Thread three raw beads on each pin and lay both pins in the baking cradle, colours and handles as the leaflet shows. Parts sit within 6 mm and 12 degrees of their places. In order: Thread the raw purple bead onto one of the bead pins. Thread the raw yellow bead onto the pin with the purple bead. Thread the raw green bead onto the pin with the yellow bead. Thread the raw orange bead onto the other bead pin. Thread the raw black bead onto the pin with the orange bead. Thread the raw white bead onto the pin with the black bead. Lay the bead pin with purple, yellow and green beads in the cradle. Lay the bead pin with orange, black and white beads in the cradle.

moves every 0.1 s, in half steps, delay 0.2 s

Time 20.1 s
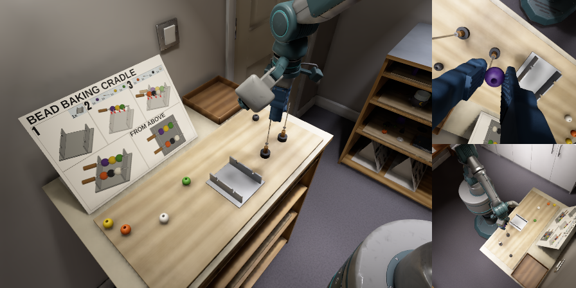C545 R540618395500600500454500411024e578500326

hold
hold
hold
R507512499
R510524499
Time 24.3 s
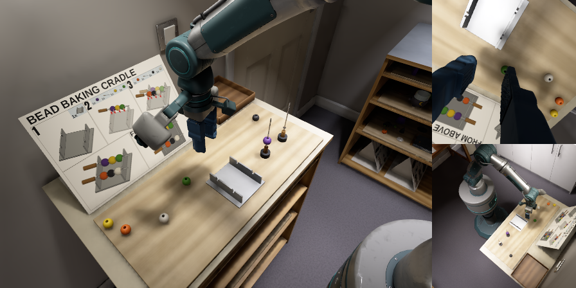C545 R488625371501600501452501412037e554508323

R409526446
R409526446
R409526446500508503500
R410528445500518503500
R410528445499522501500
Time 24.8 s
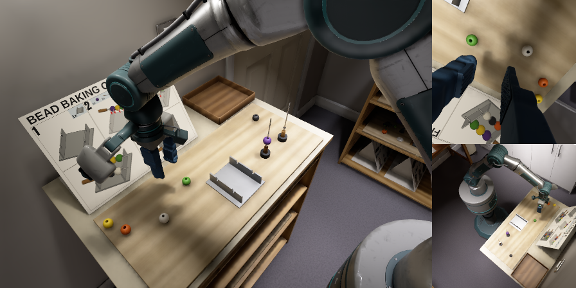C545 R463633357501600500451501413037e538518320

R410530448499522501500
R412534449500524503500
R416540451500524503500
R424546454500522503500
R435550462499520501500
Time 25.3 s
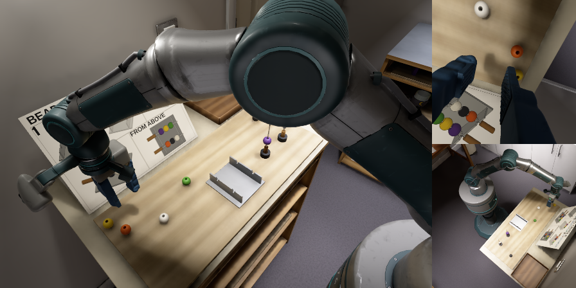C545 R438642343501600500434501425037e521533315

R461546477500514503500
R483540491500506503500
R497520497
hold
hold
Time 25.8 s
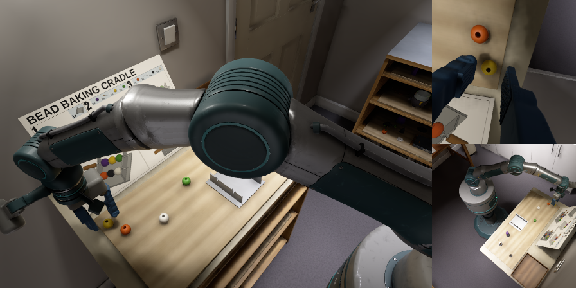C545 R426654336502600500425501434037e510549312

R504498501
R503500503
R504510513499500501500
R505522520
R505530517500500503500
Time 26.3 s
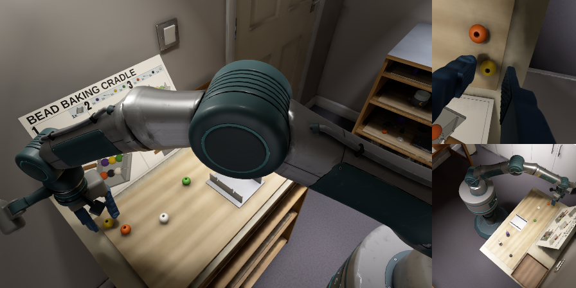C545 R426655336501600500425501434037e510550312

R504530507
R504524501
R504520501
R504510501
hold
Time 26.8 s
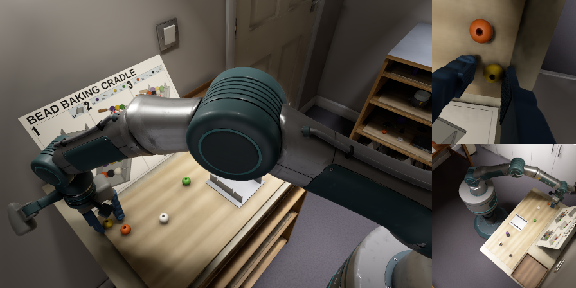C545 R426663339500600500425500434037e509553315

hold
R503496500500500500485
hold
hold
hold
R504494501
